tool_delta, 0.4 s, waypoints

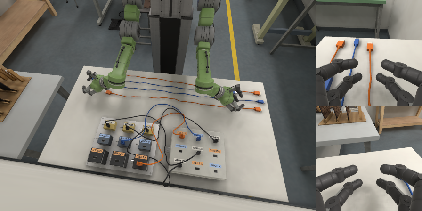R -422 702 504, -83 50 24, 28 0 96, 35, tips 18 -26 131, 18 26 131, -18 21 146, -18 -21 146. L 412 705 380, 86 50 -10, -12 0 -99, 36, tips 18 26 130, 18 -26 131, -18 -21 147, -18 21 146. Base. Camera 1580, -2 89 46, 100 3 0

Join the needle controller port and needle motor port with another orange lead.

R500500502500500500501t500500500i500501500m500501499r500499499 L500500498500500500499t500500500i500500500m500500500r500500500 B500545500
